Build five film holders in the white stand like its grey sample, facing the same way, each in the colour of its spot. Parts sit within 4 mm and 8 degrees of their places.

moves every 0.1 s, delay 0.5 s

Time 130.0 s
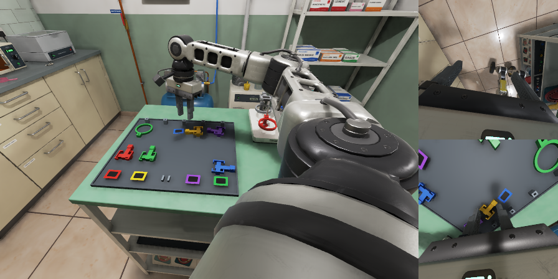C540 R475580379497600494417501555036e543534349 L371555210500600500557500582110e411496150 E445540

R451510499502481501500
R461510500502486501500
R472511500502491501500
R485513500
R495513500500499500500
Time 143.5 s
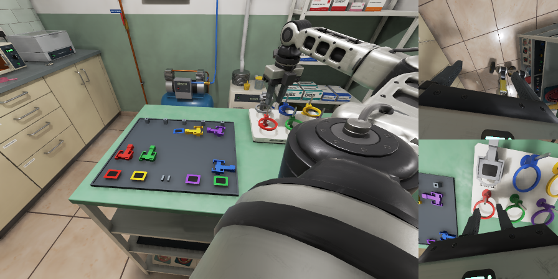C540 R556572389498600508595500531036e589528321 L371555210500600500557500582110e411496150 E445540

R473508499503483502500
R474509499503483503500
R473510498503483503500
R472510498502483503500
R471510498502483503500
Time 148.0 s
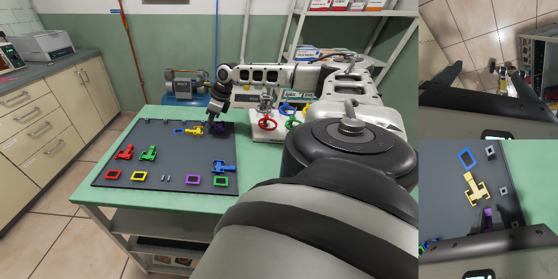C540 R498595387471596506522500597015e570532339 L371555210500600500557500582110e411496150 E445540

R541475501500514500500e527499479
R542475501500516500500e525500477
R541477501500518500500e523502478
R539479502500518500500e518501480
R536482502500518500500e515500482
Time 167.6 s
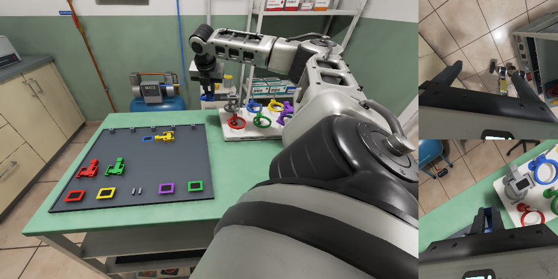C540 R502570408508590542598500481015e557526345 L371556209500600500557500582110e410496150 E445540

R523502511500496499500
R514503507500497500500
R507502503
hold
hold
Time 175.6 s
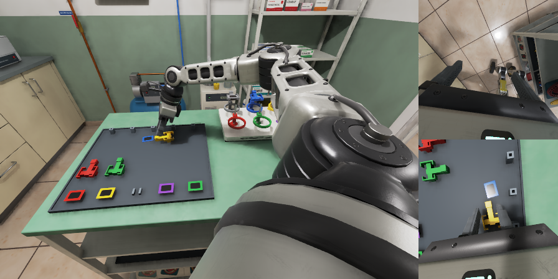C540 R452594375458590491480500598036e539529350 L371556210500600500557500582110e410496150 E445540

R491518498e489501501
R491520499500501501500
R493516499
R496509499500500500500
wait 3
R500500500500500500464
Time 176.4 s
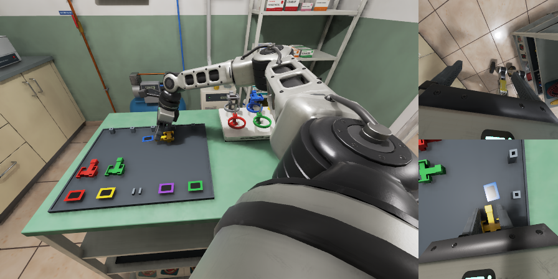C540 R449600374457590491480500598036e536530350 L371556209500600500557500582110e411496150 E445540

R500500500
hold
hold
hold
hold
R500497500
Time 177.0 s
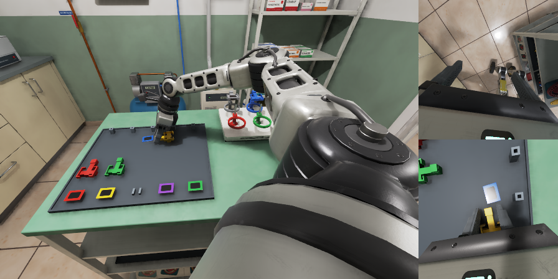C540 R448602374457590491480500598036e534531350 L371556210500600500557500582110e410496150 E445540

R500493500
R500488500
R500485500
R500488500
R500494500
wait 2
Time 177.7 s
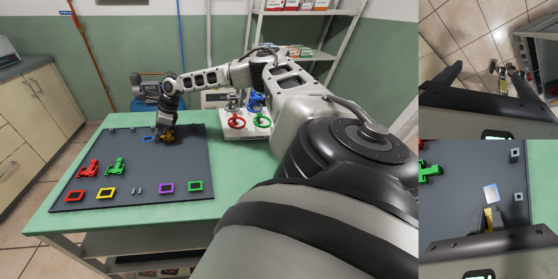C540 R448601374457590491480500598015e534530350 L371556210500600500557500582110e410496150 E445540

hold
R504495502500501500500
R510490505500503500500
R522485510500506500500
R533484515500510500500
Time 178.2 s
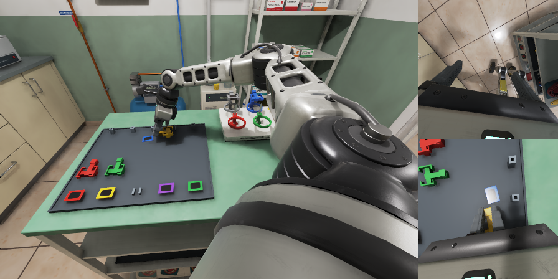C540 R448596374457590491480500598015e535529350 L371556210500600500557500582110e410496150 E445540

R541483519500514500500
R544483521500516500500
R543484521500517500500
R540484520500517500500
R537485518500518500500
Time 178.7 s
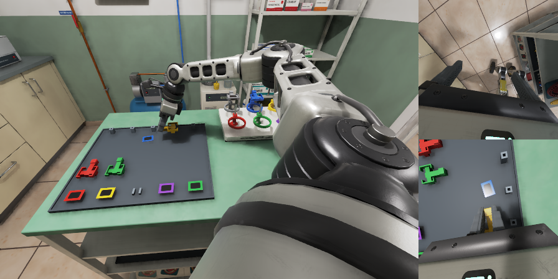C540 R455591377457590494487500599015e540528350 L371556210500600500557500582110e411496150 E445540

R536487517499518500500
R535487517500518500500
R534487517500518499500
R533487516500518499500
R533488516500517500500
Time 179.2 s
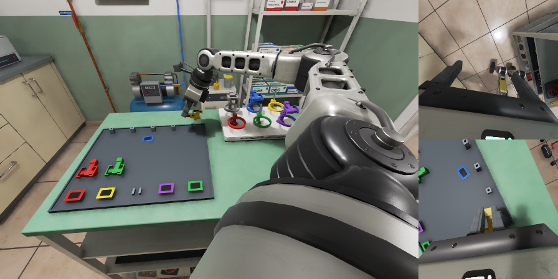C540 R477582388457590508518500598015e559530344 L371556210500600500557500582110e410496150 E445540

R533490516500517500500
R533490516500518500500
R534492516500518500500e509507493 Le500499500
R534494516500518500500e507508494
R534496516500518500500
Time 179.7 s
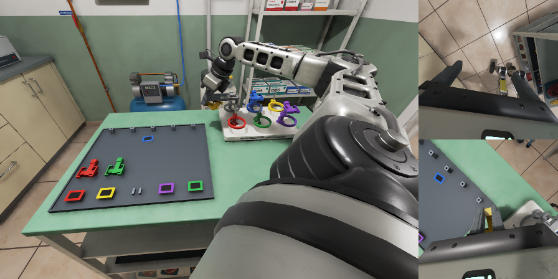C540 R496575397462590522550500587015e570532338 L371556210500600500557500582110e411496150 E445540

R535498516500518499500
R536499516500518499500
R537499517500518500500
R539499517500518500500
R541499518500518500500
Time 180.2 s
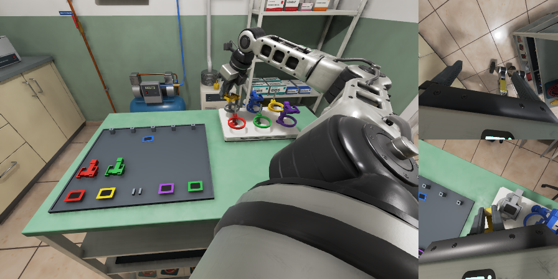C540 R515571406471590533576501565015e576535334 L371556210500600500557500582110e410496150 E445540

R544500519500518500500
R545500520500517500500
R542499518501514499500
R536499516501511499500
R526501511500507499500
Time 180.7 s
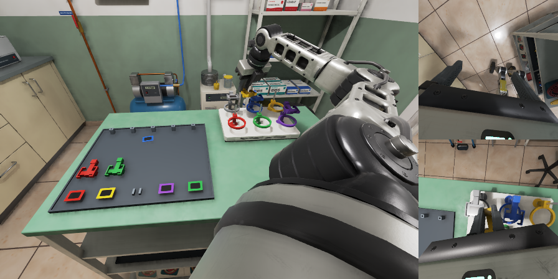C540 R535570415484590540593501536015e578537332 L371556210500600500557500582110e410496150 E445540

R515502507500504500500
R507501503
hold
R500500500
hold
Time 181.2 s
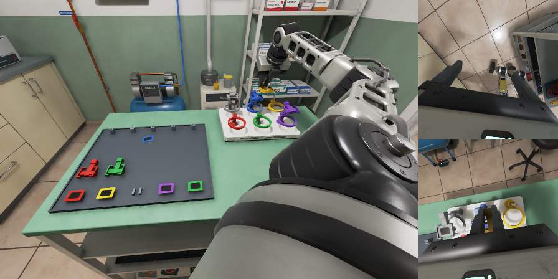C540 R557570425495590543599501510015e578536333 L371556210500600500557500582110e410496150 E445540

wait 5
R505501500500501500500
R511501501
R518502501
R521503501e502504497
R521504501e501506498
R518504500e502504497
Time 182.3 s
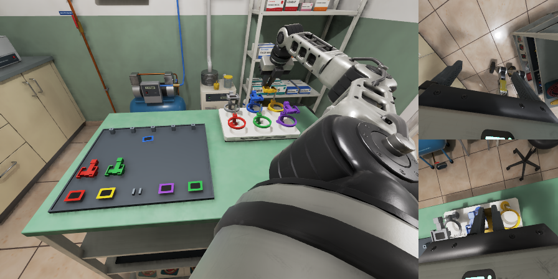C540 R560570426496590543600501508015e577535333 L371556210500600500557500582110e410496150 E445540

R512505500500500499500
R507505500
R503504501
R501505500
R500506500
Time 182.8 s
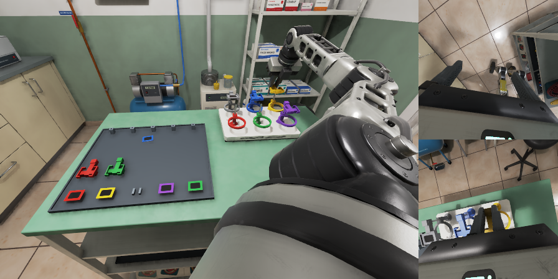C540 R569571427496590543600501507015e578536333 L371556209500600500557500582110e410496150 E445540

R500507500
R500508500
R500508500
R500505500
hold
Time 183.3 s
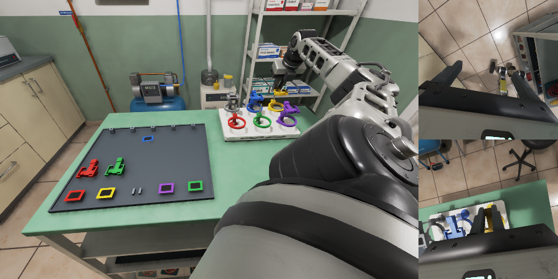C540 R572574427497590544600500507015e578537332 L371556210500600500557500582110e411496150 E445540

hold
R500502500500500500521
hold
hold
R500499500
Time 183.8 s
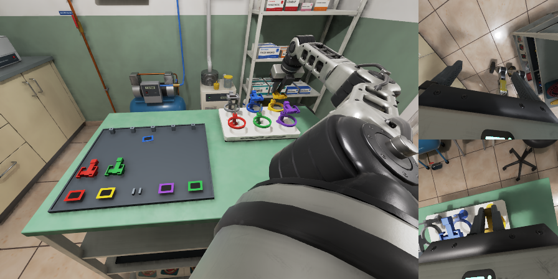C540 R572578427497590544600500507015e579537332 L371556210500600500557500582110e411496150 E445540

R500498499
R501492496
R500485493
R494483490
R485485487
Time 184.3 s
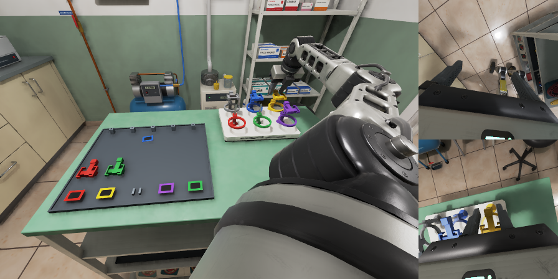C540 R572578427497590544600500507036e579537331 L371556210500600500557500582110e411496150 E445540

R472488482
R461489478499500500500
R456490475e502504498
R453491474498500500500
R453491474
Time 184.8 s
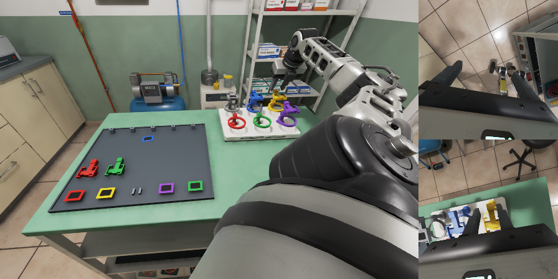C540 R571572423497590544600500507036e581538330 L371556210500600500557500582110e410496150 E445540

R452492474498499501500
R452493474498499501500
R452495474498499500500
R452496473498499500500
R452497473497500500500
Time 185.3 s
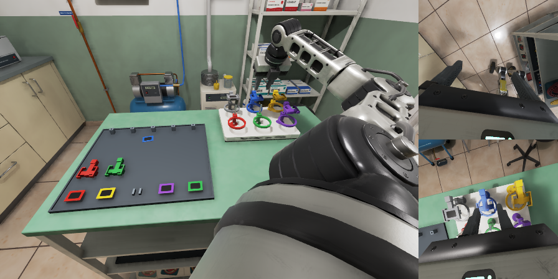C540 R549566411498590543600499507036e583540327 L371556210500600500557500582110e410496150 E445540

R452498474
R452500474498499500500
R453502473498499500500
R453503474498499500500
R453505474498499501500
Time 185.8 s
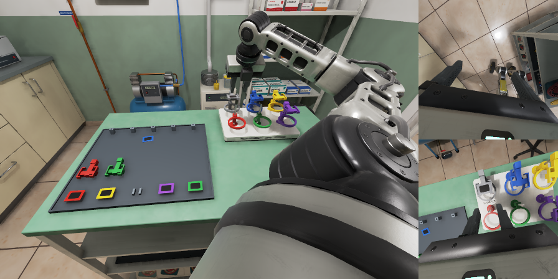C540 R523563396497592540600500508036e579536331 L371556210500600500557500582110e410496150 E445540

R453507474498500501500
R453509474498500500500e464487515
R453511474498499500500e463484513
R454511474498499500500e462486511
R455513474
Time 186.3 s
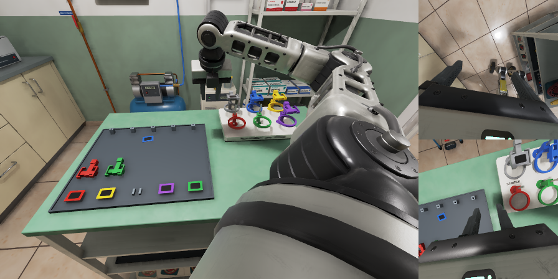C540 R497564382497593537600500509036e567530340 L371556210500600500557500582110e410496150 E445540

R455515475498500500500
R455516475
R455517475498499501500
R455518475
R455519475
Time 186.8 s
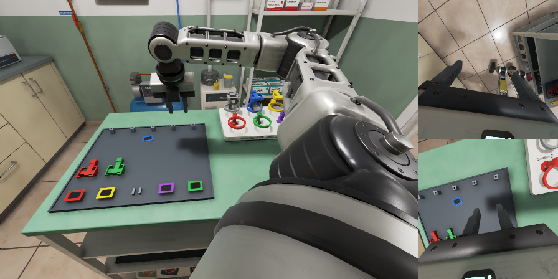C540 R472569367497594534600500509036e548523348 L371556210500600500557500582110e410496150 E445540

R456519476499500500500e452502492
R458519477e454503489
R462519479499499501500e459507488
R469518483499499501500e468509489
R477515489
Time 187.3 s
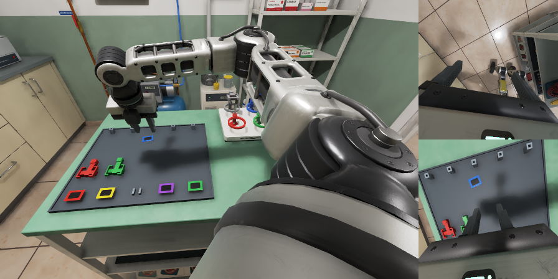C540 R447579353497595531600500510036e522522349 L371556210500600500557500582110e410496150 E445540

R488514496
R496513502
R500508503
R500502501500500500500
hold
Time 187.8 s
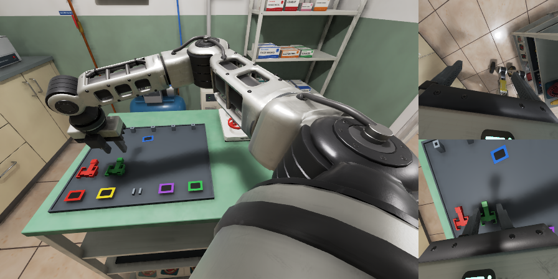C540 R427589342497595530600500510036e499525344 L371556210500600500557500582110e411496150 E445540

hold
R500500500
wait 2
R500510504
R500521507
R500524508
R499518506500500500500
R500510503
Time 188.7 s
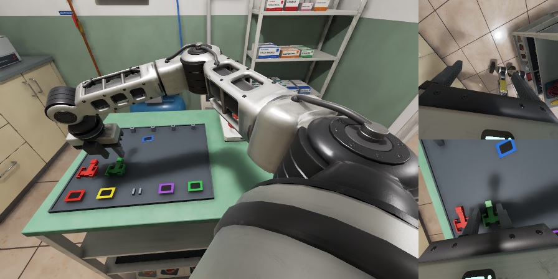C540 R425593342497595530600500510036e496528342 L371556210500600500557500582110e410496150 E445540

hold
hold
R500500500
hold
hold
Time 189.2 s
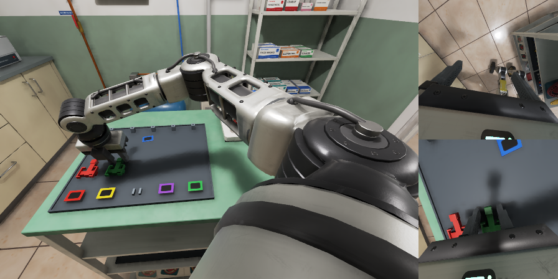C540 R425602345497596529600500510036e496532342 L371556210500600500557500582110e410496150 E445540

R500500500500500500464
hold
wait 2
R500497500
R500493500
R500488500
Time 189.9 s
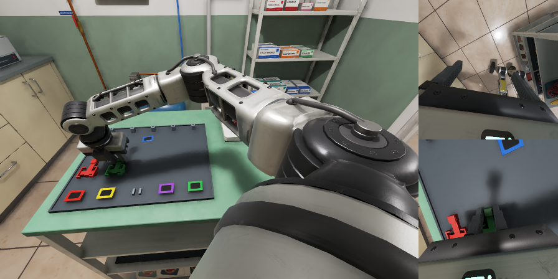C540 R425603345497596529600500510015e496533342 L371556210500600500557500582110e410496150 E445540

R500485500e500490500
R500488500
hold
R500499500
hold
hold
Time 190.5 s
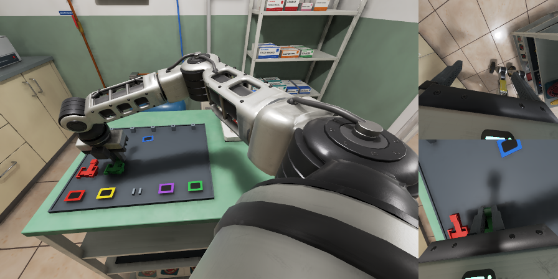C540 R425600345497596529600500510015e496532343 L371556210500600500557500582110e410496150 E445540

R503495501
R509489504
R520486509
R532485515
R541484519
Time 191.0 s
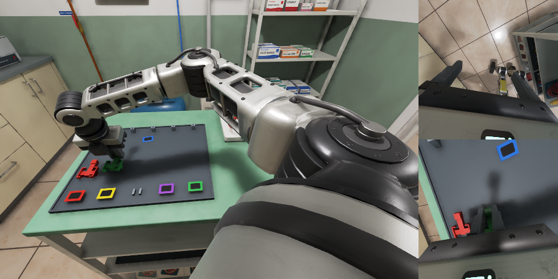C540 R425597345497596529600500510015e496530343 L371557210500600500557500582110e410496150 E445540

R545484521
R547485521500501499500e549494508
R546485521e548493504
R546485521
R546485521
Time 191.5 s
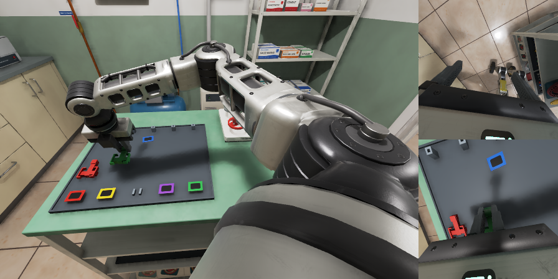C540 R433591349497595530599500510015e505527346 L371557210500600500557500582110e410496150 E445540

R547486521
R547487521
R547488522500501500500
R547489522
R548490522
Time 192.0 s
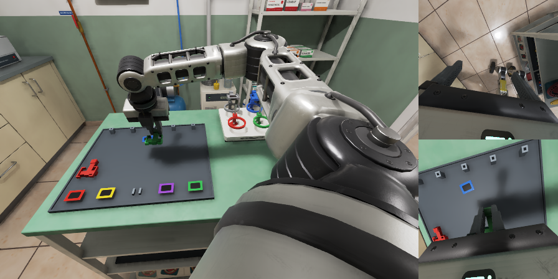C540 R458582361497595530600500509015e532524350 L371556209500600500557500582110e411496150 E445540

R548492521501501499500
R548493522
R547493522
R547494522
R548495522e523512481
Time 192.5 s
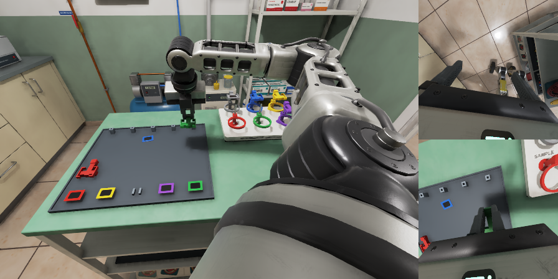C540 R484575373497595530600501509015e557528345 L371556210500600500557500582110e410496150 E445540

R548496522e521513482
R546497521500501500500
R541497519
R534498516
R524500511
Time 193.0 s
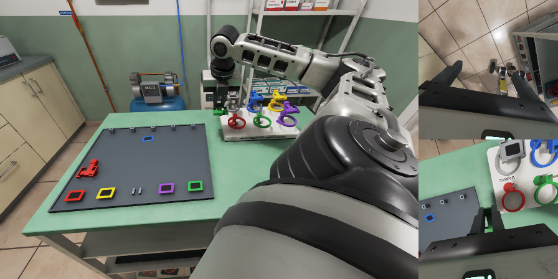C540 R510571385497595530600500508015e574533335 L371556210500600500557500582110e410496150 E445540

R514502506
R507501503
hold
hold
hold
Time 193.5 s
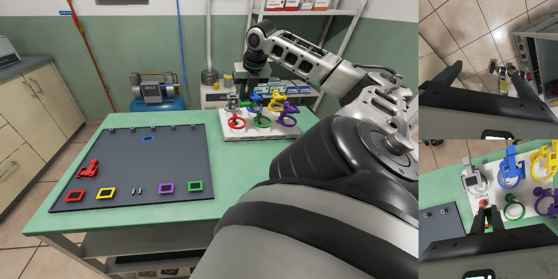C540 R533570395497595530600500507015e582538328 L371556210500600500557500582110e410496150 E445540

hold
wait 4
R505501500
R511502500
R517502500
R521503501
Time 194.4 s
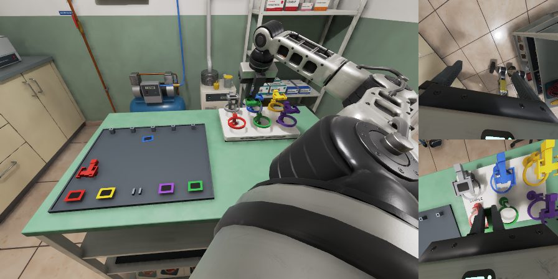C540 R537570397498595530600500507015e583538327 L371556210500600500557500582110e411496150 E445540

R520505501e507509490
R517506500e506508491
R511506500
R507505500500500500500
R503505500
R501505500
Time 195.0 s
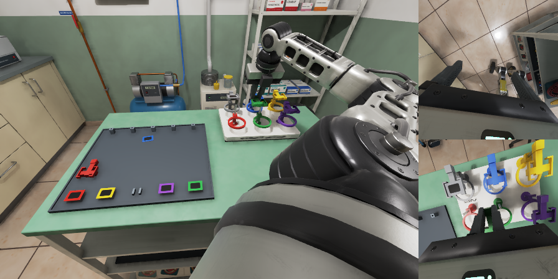C540 R544571397498595530600500507015e586539324 L371556210500600500557500582110e411496150 E445540

R500506500
R500507500
R500508500
R500508500
R500505500
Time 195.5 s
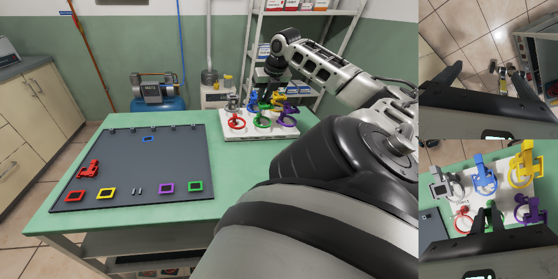C540 R549574397497595531600500507015e587542322 L371556210500600500557500582110e410496150 E445540

hold
hold
R500502500500500500521
hold
hold
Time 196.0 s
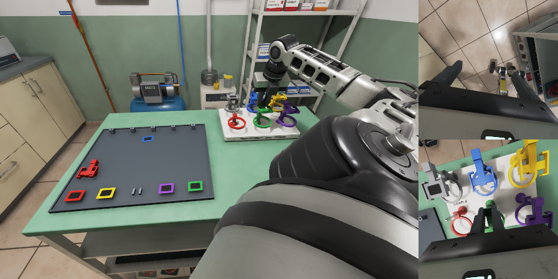C540 R549578397497595530600500507015e588542321 L371556210500600500557500582110e410496150 E445540

hold
R500498500
R500492498
R500485495
R495485493
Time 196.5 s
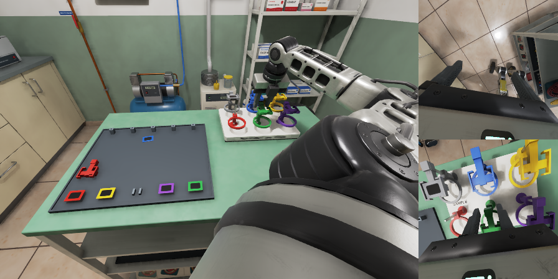C540 R549579397497595531600500507036e588542320 L371556210500600500557500582110e410496150 E445540

R488489492
R474494489
R462497485e492499510
R454499482
R451500481
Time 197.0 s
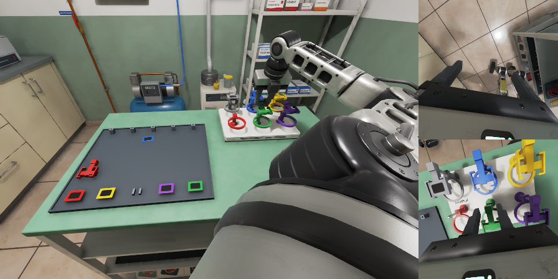C540 R549574396497595531600501507036e588542320 L371556210500600500557500582110e410496150 E445540

R451501480499499500500
R450501480
R450501481
R450502481
R450502480
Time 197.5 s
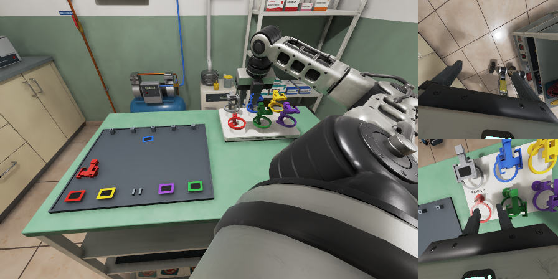C540 R531572388498595531600500507036e585541324 L371557210500600500557500582110e410496150 E445540

R451503480
R451503481
R450504481
R450504481
R451505481500499500500e455485513
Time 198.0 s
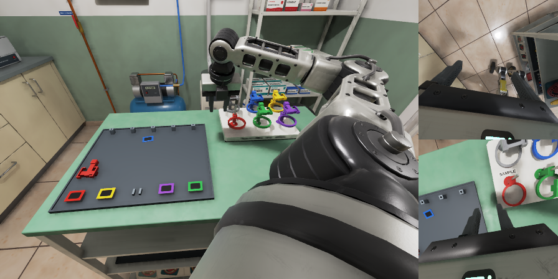C540 R504573377498595530600500508036e574534336 L371557210500600500557500582110e410496150 E445540

R451506481e453486510
R451506482
R451508480
R451509481
R451509481
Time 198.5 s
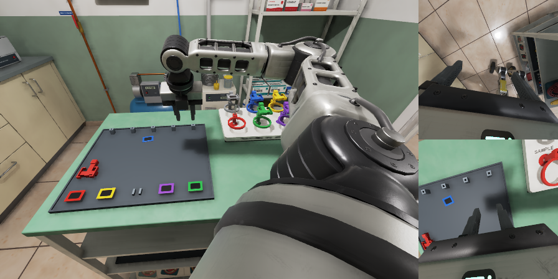C540 R477575367498595530600500508036e553527346 L371556210500600500557500582110e410496150 E445540

R451509481499499501500
R451510481
R452511481e451500486
R452511481
R452511482
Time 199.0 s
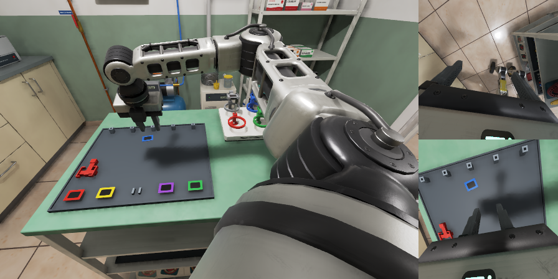C540 R450578356498595530600499508036e525521350 L371556210500600500557500582110e411496150 E445540

R454512483
R458511485
R467510488
R477511493
R488512499
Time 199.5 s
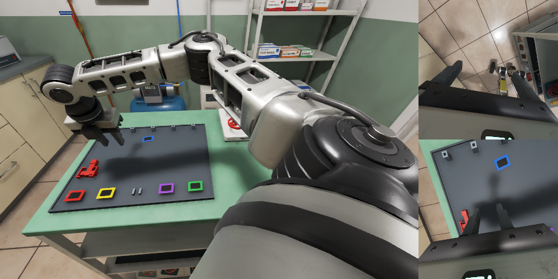C540 R424585346497596529600500509036e498523343 L371556210500600500557500582110e410496150 E445540

R496512503
R499507503
hold
hold
hold
